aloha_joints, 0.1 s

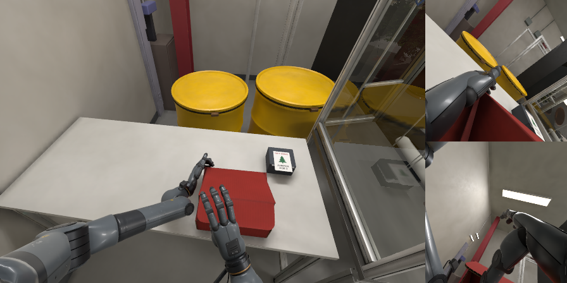R joints -3 37 -73 117 56 56 -56, 365 47 250, 85 49 -17, 14 9 99, 96, tips 17 -37 106, 32 130 106, 6 131 107, -20 130 104. L joints 24 31 -64 71 71 28 64, 609 52 96, 34 -94 -9, -94 -35 6, 0, tips 67 -95 79, 27 -81 104, 6 -85 111, -16 -79 106. Torso joints 812. Base. Head 7 46. Camera 130 10 768, 69 8 -72, 12 -99 0
[0.418, 0.537, -1.111, 1.233, 1.242, 0.485, 1.121, 0.00, 0.067, -0.095, 0.079, 0.027, -0.081, 0.104, 0.006, -0.085, 0.111, -0.016, -0.079, 0.106, -0.051, 0.641, -1.275, 2.050, 0.971, 0.979, -0.986, 1.00, 0.017, -0.037, 0.106, 0.032, 0.130, 0.106, 0.006, 0.131, 0.107, -0.020, 0.130, 0.104, 0.812, 0.000, 0.000, 0.000, 0.119, 0.800]

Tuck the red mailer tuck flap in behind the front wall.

[0.417, 0.537, -1.109, 1.234, 1.243, 0.484, 1.119, 0.00, 0.066, -0.095, 0.079, 0.027, -0.081, 0.105, 0.006, -0.085, 0.111, -0.016, -0.079, 0.105, -0.055, 0.644, -1.281, 2.051, 0.963, 0.985, -0.985, 1.00, 0.017, -0.037, 0.105, 0.032, 0.130, 0.106, 0.006, 0.131, 0.107, -0.021, 0.130, 0.104, 0.812, 0.000, 0.000, 0.000, 0.119, 0.800]
